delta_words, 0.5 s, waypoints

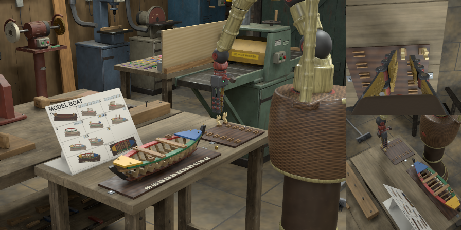R 235 730 2494, -1 100 1, 63 0 77, 27. Camera 828, 0 29 96, 100 0 0

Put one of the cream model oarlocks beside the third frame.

R left 2 down 42 away 1 tipnear 2 ccw 1 tipright 2
